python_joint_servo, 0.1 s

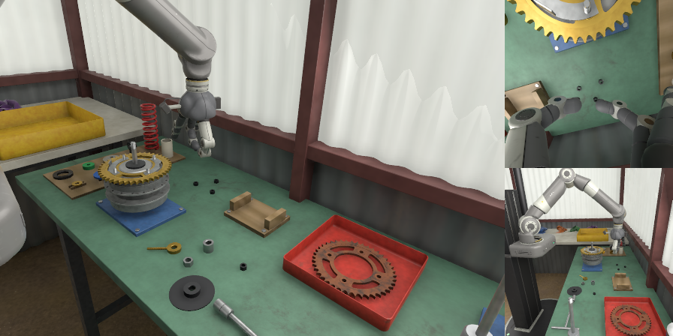R joints -40 40 -32 96 10 61 -97, 614 158 868, -1 0 -100, 21 98 -1, 22, tips 0 -24 158, 30 125 157, 0 21 160, -30 124 157. Torso joints 704. Base. Camera 140 -581 1243, 61 66 -44, 75 -66 5
arm.servo_j([-0.691, 0.705, -0.562, 1.676, 0.169, 1.058, -1.696])
arm.gripper.move(0.022)
arm.move_thumb(0.000, -0.024, 0.158)
arm.move_index(0.030, 0.125, 0.157)
arm.move_middle(0.000, 0.021, 0.160)
arm.move_ring(-0.030, 0.124, 0.157)
torso.move(0.704)
base.move(0.000, 0.000, 0.000)

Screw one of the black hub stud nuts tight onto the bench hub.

arm.servo_j([-0.616, 0.824, -0.507, 1.522, 0.177, 1.071, -1.837])
arm.move_index(0.030, 0.124, 0.157)
arm.move_middle(0.000, 0.022, 0.160)
arm.move_ring(-0.030, 0.125, 0.157)
